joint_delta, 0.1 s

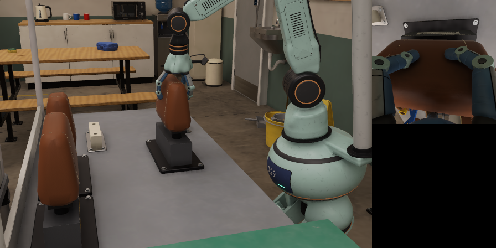R joints 23 0 113 -5 57 -72, 334 -178 226, -5 -14 -99, 61 78 -14, 70, tips 0 -36 145, 30 11 144, -55 25 146. Torso joints 181. Base. Camera 782 1084 566, -33 -89 -31, -94 35 1

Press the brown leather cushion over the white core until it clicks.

R500515511498481504482t500513497i472490489m545481491 B500500500
